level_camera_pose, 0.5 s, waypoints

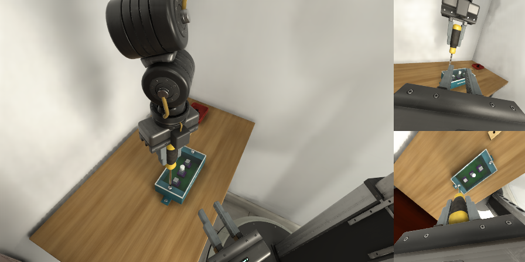R -25 388 278, 0 100 0, 78 0 63, 29. L 71 431 168, -48 0 88, 88 0 48, 28. Camera 1326, 7 73 68, 100 -10 0
R494597320500600500578500563029 L518608292452500588588500548028

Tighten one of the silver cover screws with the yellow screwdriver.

R493597319500600500471500596000
